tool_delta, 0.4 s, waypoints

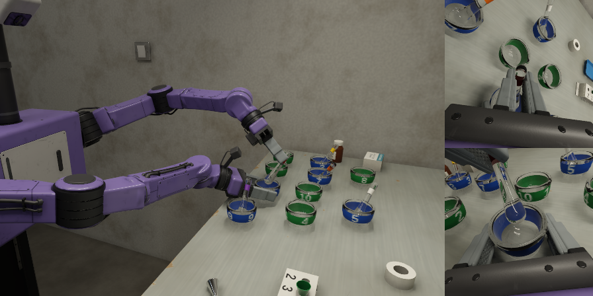R 134 397 846, 94 31 13, 14 0 -99, 74. L 174 307 866, 58 68 -44, -18 -42 -89, 14. Camera 429, 0 31 95, 100 -1 0

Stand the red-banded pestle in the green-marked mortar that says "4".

R500500500500500500495 L517602540514499553486
